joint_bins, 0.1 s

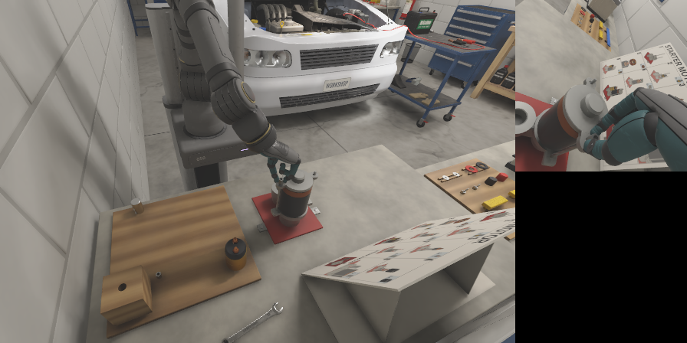R joints 27 12 29 114 39 44 -88, 451 101 996, 0 0 -100, 46 89 0, 0, tips 13 30 104, 14 47 105, 5 38 52. Torso joints 562. Base. Camera 799 -112 1379, -68 30 -67, 37 93 4

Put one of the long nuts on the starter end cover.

122 120 127 136 119 109 166 0 128 128 128 128 128 128 128 128 128 128 128 128 128
